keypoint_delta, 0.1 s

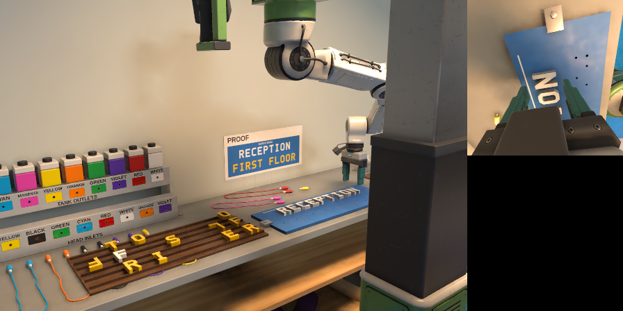R 478 490 1603, 0 100 0, 56 0 -83, 64. Base. Camera 1406, -1 23 97, 100 2 0

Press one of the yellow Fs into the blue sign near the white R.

R500481501500501498500500498 B500500500
